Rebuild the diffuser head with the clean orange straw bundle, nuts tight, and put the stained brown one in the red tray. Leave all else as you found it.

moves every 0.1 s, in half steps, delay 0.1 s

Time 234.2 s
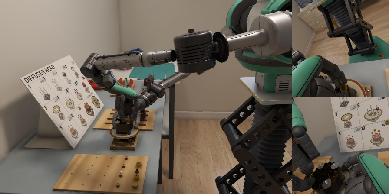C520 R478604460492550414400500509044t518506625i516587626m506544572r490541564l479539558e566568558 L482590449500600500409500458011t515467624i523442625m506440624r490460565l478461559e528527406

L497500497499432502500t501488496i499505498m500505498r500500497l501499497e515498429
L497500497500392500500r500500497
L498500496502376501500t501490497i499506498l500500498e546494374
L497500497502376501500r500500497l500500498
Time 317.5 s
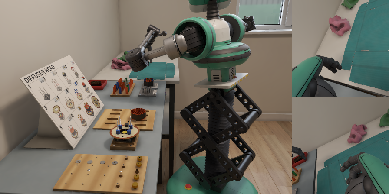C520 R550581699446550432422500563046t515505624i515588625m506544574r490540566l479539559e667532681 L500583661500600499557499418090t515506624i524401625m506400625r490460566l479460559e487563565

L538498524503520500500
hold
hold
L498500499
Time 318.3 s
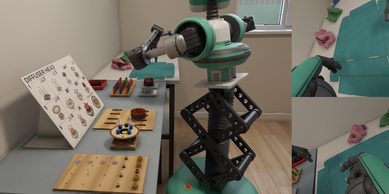C520 R549581698446550432422500562046t515505624i515588625m506544574r490540566l479539559e666532681 L508583666500600500544500410090t515506624i524401625m506400625r490460566l479460559e489562569

B489518517
B485524523
B482530528
B479535533
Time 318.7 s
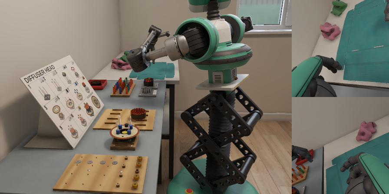C520 R542581687449550429419500558046t515505624i515588625m506544574r490540566l479539559e661532677 L502583653500600500548500412090t515506624i524401625m506400625r490460566l479460559e488562557

B476539537
B473542541
B470546544
B468548546
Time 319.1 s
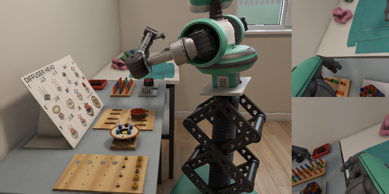C520 R528581661458550424413500549046t515505624i515588625m506544574r490540566l479539559e648532665 L492583623500600500557500418090t515506624i524401625m506400625r490460566l479460559e489562528

B467550548
B467551550
B467552550
B467551549
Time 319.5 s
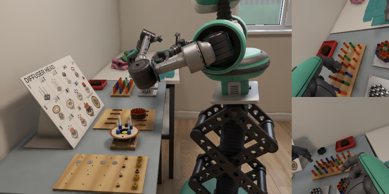C520 R515581625469550419407500536046t515505624i515588625m506544574r490540566l479539559e634532647 L485582583500600500568500427090t515506624i524401625m506400625r490460566l479460559e495562489

B468550548
B469548547
B471546544
B473542540
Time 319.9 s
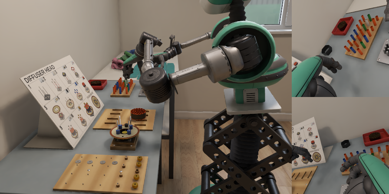C520 R507581585481550415402500521046t515505624i515588625m506544574r490540566l479539559e620532622 L484582538500600500579500438090t515506624i524401625m506400625r490460566l479460559e510562443

B476538536
B479533532
B483528527
B486523522
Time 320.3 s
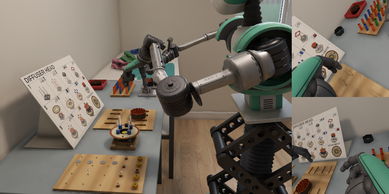C520 R505581562489550414401500513046t515505624i515588625m506544574r490540566l479539559e615532611 L486582514500600500584500445090t515506624i524401625m506400625r490460566l479460559e519562424

B490517516
B494511510
hold
hold
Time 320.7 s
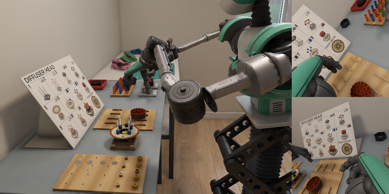C520 R505581551492550414400500509046t515505624i515588625m506544574r490540566l479539559e612532603 L488582502500600500586500449090t515506624i524401625m506400625r490460566l479460559e525562411

hold
L500528503
L503552503
L503564503500502500500
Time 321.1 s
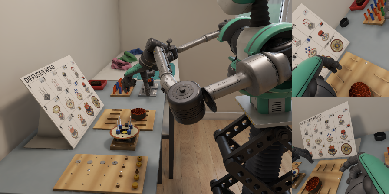C520 R505581552492550414400500509046t515505624i515588625m506544574r490540566l479539559e612532603 L488588503500600500586500449090t515506624i524401625m506400625r490460566l479460559e526565411

L500554506
L500536503
hold
L500500500
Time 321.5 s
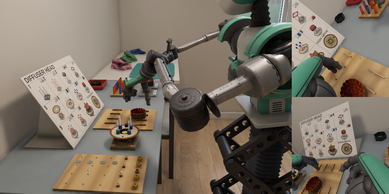C520 R505581552492550414400500509046t515505624i515588625m506544574r490540566l479539559e612532603 L488596504500600500585500448090t515506624i524401625m506400625r490460566l479460559e528568410

hold
L500502500t500497500i500503500m500503500
L501520498t500496501i500502501m500502500
L501540496t500491501i500504501m500504500r500500498l500500498
L501546496t500499500i500501500m500501500r499500500l500501500
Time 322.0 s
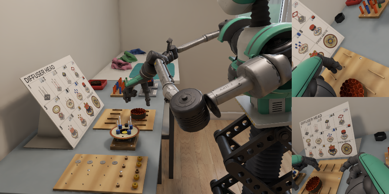C520 R505581552492550414400500509046t515505624i515588625m506544574r490540566l479539559e612532603 L488598504500600500585500448085t515503625i524402626m506402625r490460566l479460559e529570410

L500540497t500495500i500504500m500503500r500500499l500500499
L500532500t500504499i500499499m500499500r500500501l500500501
L501530498t500499500i500499500m500502500
L501518498t500494500i500502500m500505500r500499498l500500499
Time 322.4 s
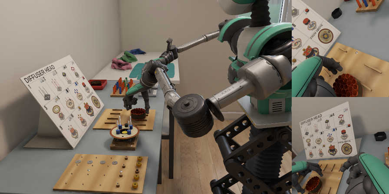C520 R505581552492550414400500509046t515505624i515588625m506544574r490540566l479539559e612532603 L488606503500600500585500448079t515499625i524406626m506404625r490460565l479461559e530572409

L500508500t500496500i500505500r500500501l500500501
L500500500t500492500i500510500m500509500r500500501
Lt500491500i500510500m500512500
Lt500491500i500511500m500512500
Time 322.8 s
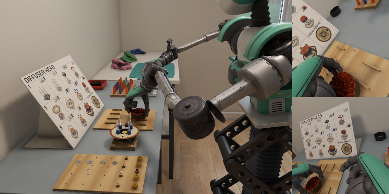C520 R505581552492550414400500509046t515505624i515588625m506544574r490540566l479539559e612532603 L488608503500600500585500448067t515494625i524412626m506412625r490460566l478461560e531573409

Lt500497500i500504500m500505500
Lt500499500i500499500m500500499r500500499l501500499
Lt500492500i499500500m500502499r500500497l501500498
Lt500486499i499503500m500505499l501500497
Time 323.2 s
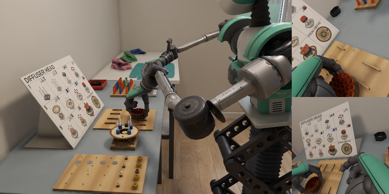C520 R505581552492550414400500509046t515505624i515588625m506544574r490540566l479539559e612532603 L488608503500600500585500448061t515492625i524416626m506416625r490460566l479461560e531573409

Lt500487499i500505500r500500497
Lt500487499i500507500m500509499r500500497l501500497
Li500509499m500511498r500500497
Li500508499r500500497l500500498
